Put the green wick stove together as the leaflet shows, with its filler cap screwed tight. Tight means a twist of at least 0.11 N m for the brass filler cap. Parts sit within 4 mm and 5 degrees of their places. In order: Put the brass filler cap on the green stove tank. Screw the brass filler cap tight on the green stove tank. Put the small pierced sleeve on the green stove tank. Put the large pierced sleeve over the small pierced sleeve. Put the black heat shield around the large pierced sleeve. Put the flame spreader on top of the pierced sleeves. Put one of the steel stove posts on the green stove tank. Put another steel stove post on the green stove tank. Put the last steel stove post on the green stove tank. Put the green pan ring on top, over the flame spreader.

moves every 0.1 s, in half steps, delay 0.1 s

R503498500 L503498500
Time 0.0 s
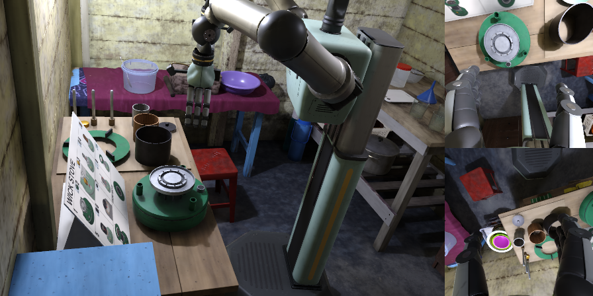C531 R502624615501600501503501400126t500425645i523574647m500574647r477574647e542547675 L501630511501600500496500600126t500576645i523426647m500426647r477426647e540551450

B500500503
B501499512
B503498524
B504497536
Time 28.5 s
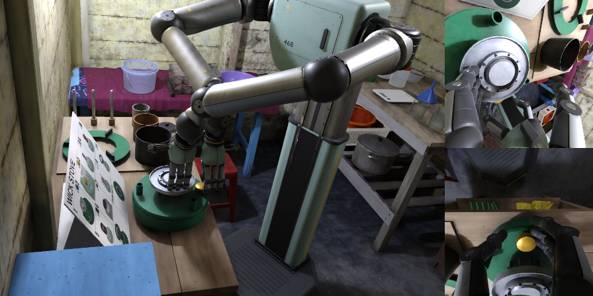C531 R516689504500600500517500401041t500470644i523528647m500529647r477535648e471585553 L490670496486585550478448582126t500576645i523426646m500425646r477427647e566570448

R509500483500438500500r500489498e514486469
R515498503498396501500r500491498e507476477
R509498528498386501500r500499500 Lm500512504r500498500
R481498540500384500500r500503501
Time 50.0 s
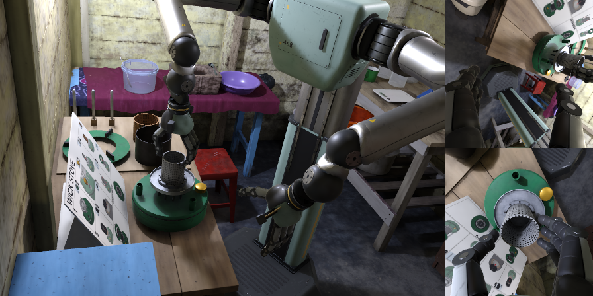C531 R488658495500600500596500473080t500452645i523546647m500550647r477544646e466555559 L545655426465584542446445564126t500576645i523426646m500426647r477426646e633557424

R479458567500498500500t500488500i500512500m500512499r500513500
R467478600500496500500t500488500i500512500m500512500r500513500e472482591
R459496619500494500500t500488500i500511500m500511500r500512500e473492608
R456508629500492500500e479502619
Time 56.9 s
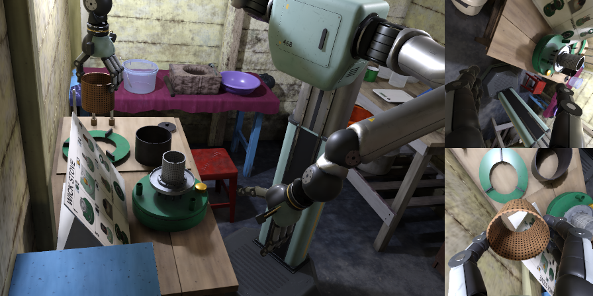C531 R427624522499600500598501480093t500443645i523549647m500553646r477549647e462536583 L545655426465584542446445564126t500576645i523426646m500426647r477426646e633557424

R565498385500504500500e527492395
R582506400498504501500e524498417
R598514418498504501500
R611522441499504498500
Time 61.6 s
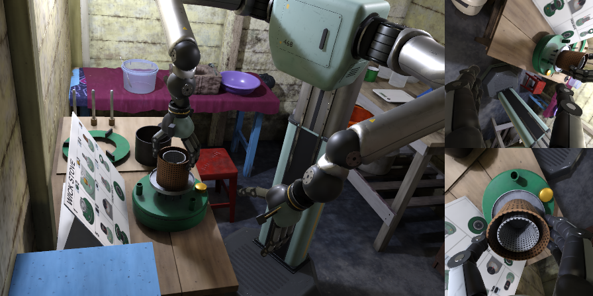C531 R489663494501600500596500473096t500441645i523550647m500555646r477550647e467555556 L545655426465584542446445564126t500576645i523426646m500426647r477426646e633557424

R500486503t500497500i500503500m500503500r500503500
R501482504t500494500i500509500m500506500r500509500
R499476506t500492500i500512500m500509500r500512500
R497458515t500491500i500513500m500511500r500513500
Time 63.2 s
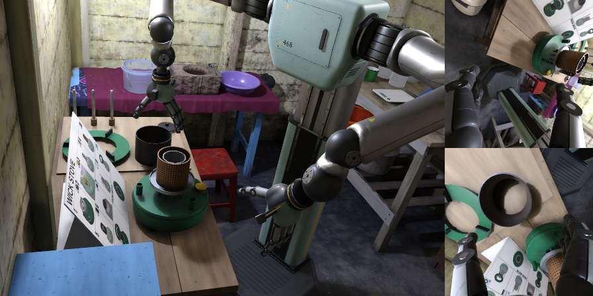C531 R469666553500600500596500473126t500418641i523581643m500581643r477581643e460559618 L545655426465584542446445564126t500576645i523426646m500426647r477426646e633557424

R486528547e511526540
R491524530
R495518519
R496510508
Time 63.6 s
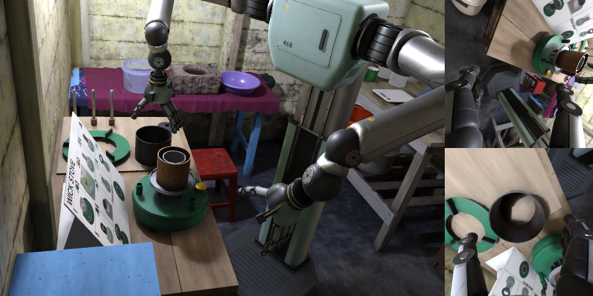C531 R466672561500600500596500473126t500418641i523581643m500581643r477581643e462563624 L545655426465584542446445564126t500576645i523426646m500426647r477426646e633557424

hold
hold
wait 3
R504498499
hold
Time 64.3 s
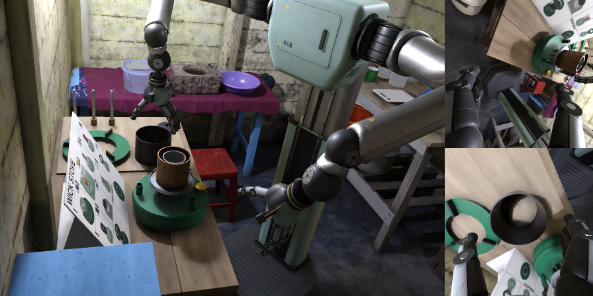C531 R466672561500600500596500473126t500418641i523581643m500581643r477581643e462563624 L545655426465584542446445564126t500576645i523426646m500426647r477426646e633557424

hold
hold
R500516503
R498534504
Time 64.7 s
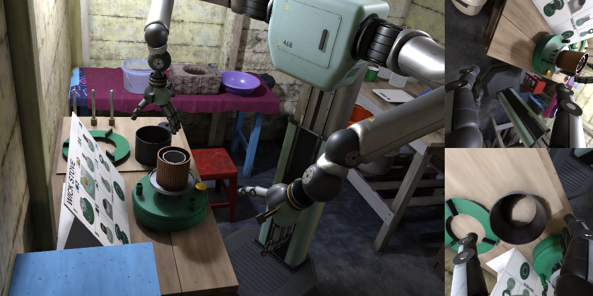C531 R466672560500600500596500473126t500418641i523581643m500581643r477581643e462564624 L545655426465584542446445564126t500576645i523426646m500426647r477426646e633557424

R500544503500498503500
R500546503
R501538502
R501526502
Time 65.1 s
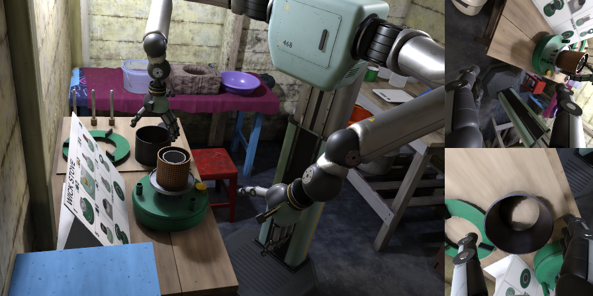C531 R465682561499600500596501473126t500418641i523581643m500581643r477581643e461567621 L545655426465584542446445564126t500576645i523426646m500426647r477426646e633557424

R503512500
hold
R501498502
hold
Rt500503502i500499501m500499501r500499501
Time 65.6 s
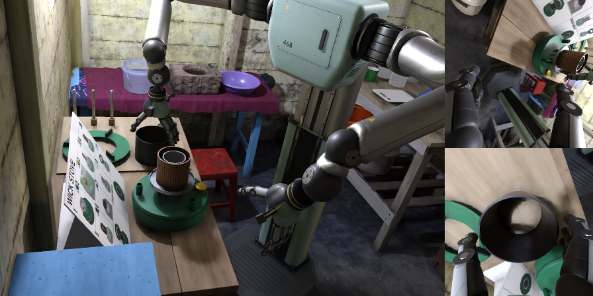C531 R466685561499600500596501473126t500418641i523581643m500581643r477581643e461568620 L545655426465584542446445564126t500576645i523426646m500426647r477426646e633557424

Rt500506504i500495503m500496503r500495503
Rt500509504i500492504m500493504r500492504
Rt500512502i500489503m500490503r500489503
Rt500511501i500489502m500488502r500489502
Rt500500501i500501500m500499500r500501500
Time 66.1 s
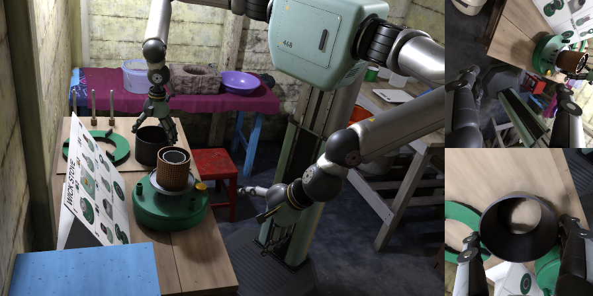C531 R466685561499600500596501473126t500427645i523572646m500574646r477572646e461568620 L545655426465584542446445564126t500576645i523426646m500426647r477426646e633557424

Rt500504503i500501501m500497502r500502501
Rt500513505i500498502m500495503r500499502
R501496502t500515505r500494502
R503484500t500517505i500491503m500488504r500491503
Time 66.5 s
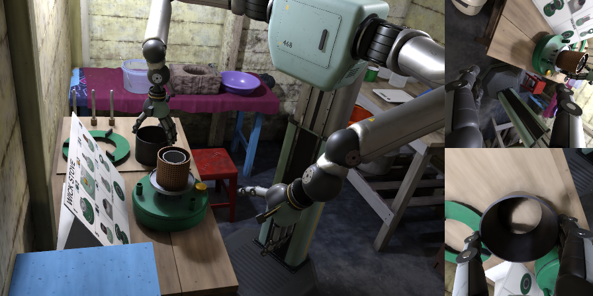C531 R465685561499600500596501473126t500429646i523571647m500574646r477572647e461568620 L545655426465584542446445564126t500576645i523426646m500426647r477426646e633557424

R503466500t500515504i500491503m500486505
R503444498
R503428495
R508412484m500487504e501466502
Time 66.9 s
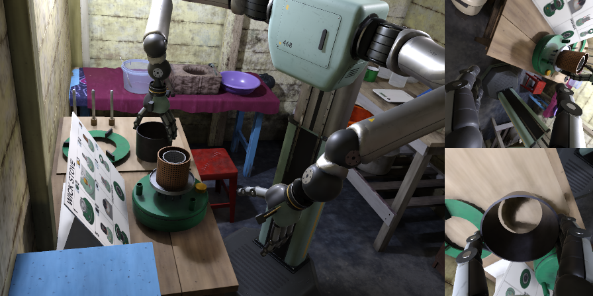C531 R466676560499600500596501473126t500429646i523570648m500574646r477570648e462565624 L545655426465584542446445564126t500576645i523426646m500426647r477426646e633557424

R513402472e496458485
R517396454
R523394439
R527398425500500497500e487440429
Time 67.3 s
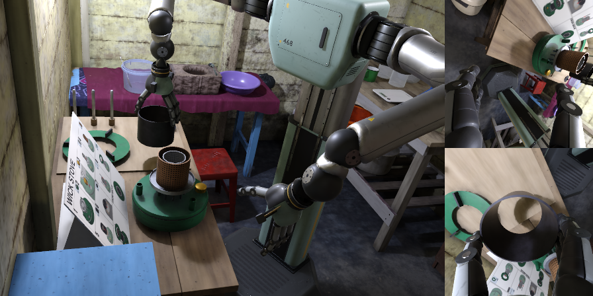C531 R468655553499600500596501473126t500428646i523570648m500573647r477570648e461556619 L545655426465584542446445564126t500576645i523426646m500426647r477426646e633557424

R532406414e493416407
R534418407e500414396
R537426402e510414390
R538438396e518430387
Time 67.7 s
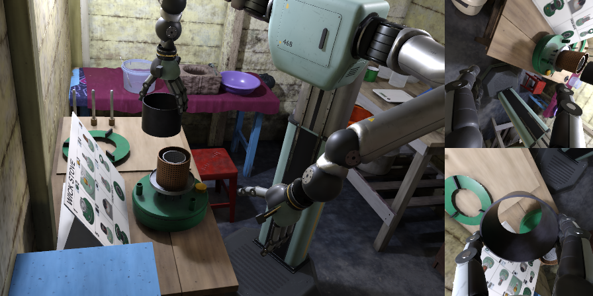C531 R475636534500600500596500473126t500428646i523570648m500573647r477570648e461538599 L545655426465584542446445564126t500576645i523426646m500426647r477426646e633557424

R538446393e521452387
R538460396e523472393
R535476406e524484402
R531492417
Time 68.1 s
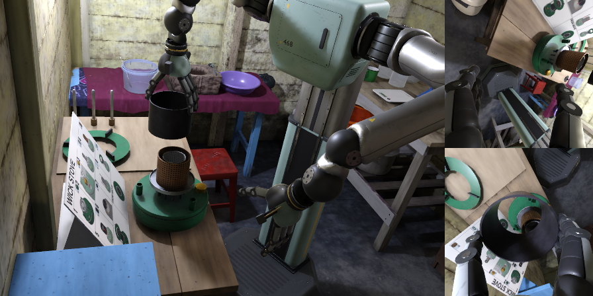C531 R483626511499600500596501473126t500428646i523570648m500573647r477570648e466530576 L545655426465584542446445564126t500576645i523426646m500426647r477426646e633557424

R527502431
R519516450
R513524464
R506524482
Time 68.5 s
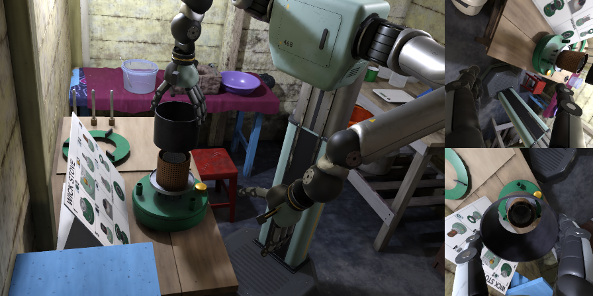C531 R488628496500600500596501473126t500428646i523570648m500573647r477570648e470532563 L545655426465584542446445564126t500576645i523426646m500426647r477426646e633557424

R503520495
R501510502
hold
R501498504
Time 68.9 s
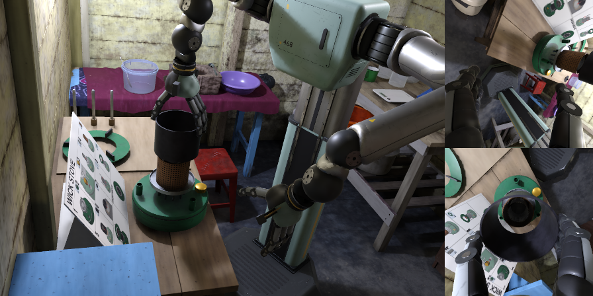C531 R489632494500600500596500473126t500428646i523570648m500573647r477570648e470533561 L545655426465584542446445564126t500576645i523426646m500426647r477426646e633557424

hold
hold
R500498503500502500500
R498508504
R495528504
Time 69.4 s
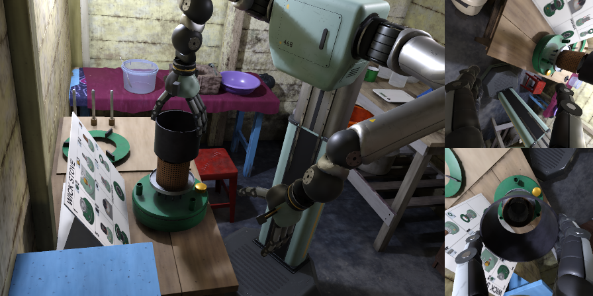C531 R489632494499600500596500472126t500428646i523570648m500573647r477570648e470534561 L545655426465584542446445564126t500576645i523426646m500426647r477426646e633557424

R494550505
R495570504e497538480
R500576503e500540474
R502570503
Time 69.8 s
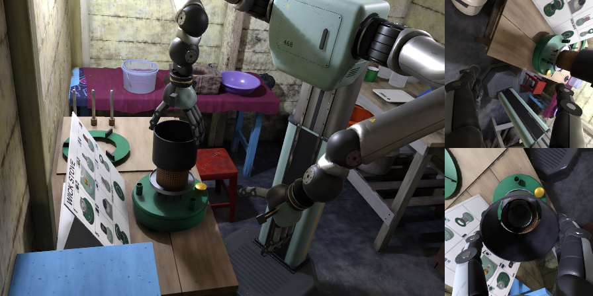C531 R488645495500600500596501472126t500428646i523570648m500573647r477570648e469541558 L545655426465584542446445564126t500576645i523426646m500426647r477426646e633557424

R501554504498500501500
R500540503
R500526503
R501518504
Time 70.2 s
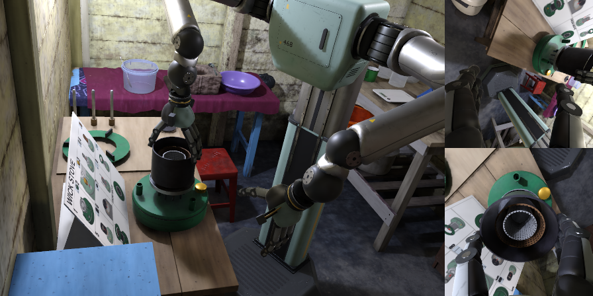C531 R488656494499600500596501472126t500428646i523570648m500573647r477570648e468548556 L545655426465584542446445564126t500576645i523426646m500426647r477426646e633557424

R500512503
R500512503
R500508503
hold
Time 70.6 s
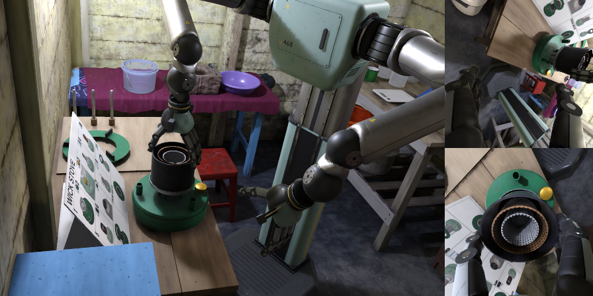C531 R488659494499600500596501472126t500428646i523570648m500573646r477570648e468549555 L545655426465584542446445564126t500576645i523426646m500426647r477426646e633557424

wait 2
Rt500508502i500497501m500494502r500497501
Rt500499500i500499500m500499500r500499500
Ri500501500m500501500r500501500
Rr500501500
Rt500500501i500501500m500501500r500501500
Rt500499500i500501500r500501500
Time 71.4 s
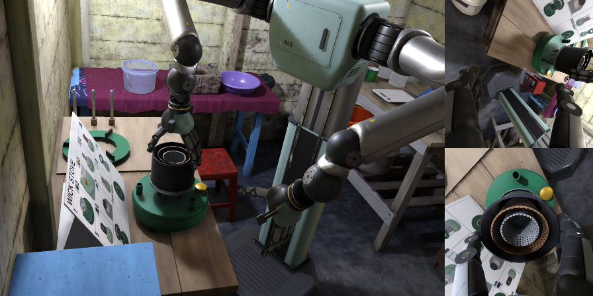C531 R488660494499600500596501472126t500425645i523572647m500576646r477572648e468550555 L545655426465584542446445564126t500576645i523426646m500426647r477426646e633557424

R501500504t500496498i500505498m500504498r500505498
Rt500494496i500508496m500505497r500508496
Rt500493495m500505497
Rt500495497m500502498
Rt500498499m500501500
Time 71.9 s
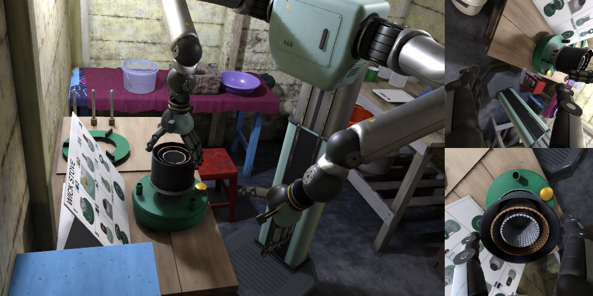C531 R488660495499600500596501472126t500420642i523579644m500580643r477579644e468550555 L545655426465584542446445564126t500576645i523426646m500426647r477426646e633557424

Rm500499500
hold
hold
R500492503
R500482503
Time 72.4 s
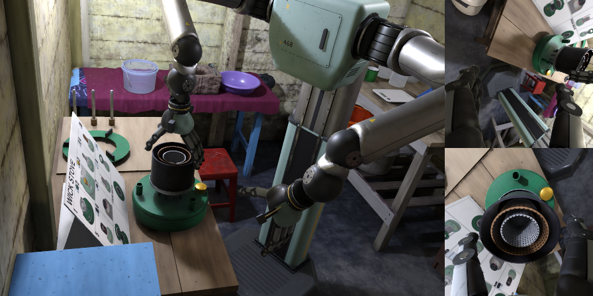C531 R488659495499600500596501472126t500419642i523580643m500579643r477580644e468549555 L545655426465584542446445564126t500576645i523426646m500426647r477426646e633557424

R500470503
R502462503
R502468503
R500484503
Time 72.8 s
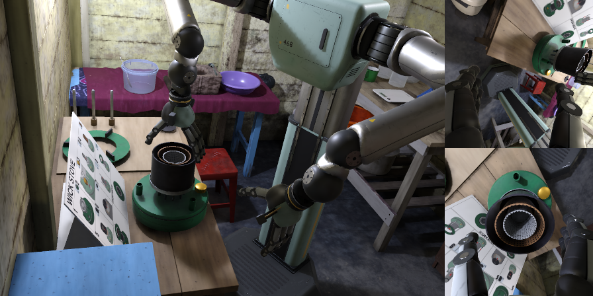C531 R488653495499600500596501472126t500419642i523580643m500579643r477580644e468546557 L545655426465584542446445564126t500576645i523426646m500426647r477426646e633557424

hold
hold
hold
hold
R501498504
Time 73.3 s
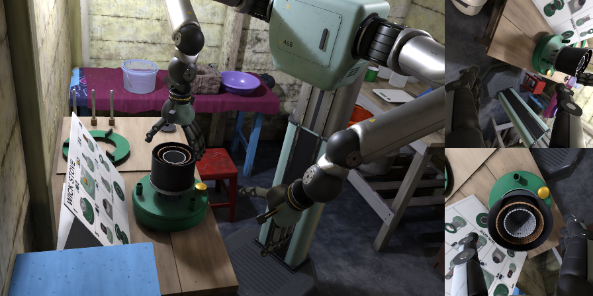C531 R488653494499600500596501472126t500419642i523580643m500579643r477580644e468545557 L545655426465584542446445564126t500576645i523426646m500426647r477426646e633557424

R501498507
hold
hold
hold
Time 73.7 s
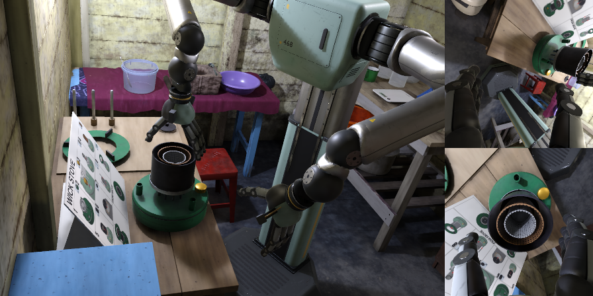C531 R488652495499600500596501472126t500419642i523580643m500579643r477580644e468545557 L545655426465584542446445564126t500576645i523426646m500426647r477426646e633557424

Ri500501499r500501499
Rt500502501i500507496m500499501r500507496
Rt500504502i500512494m500497502r500512493
Rt500505503i500517490m500495503r500517490
Rm500495503r500514491
Rt500503502i500510493
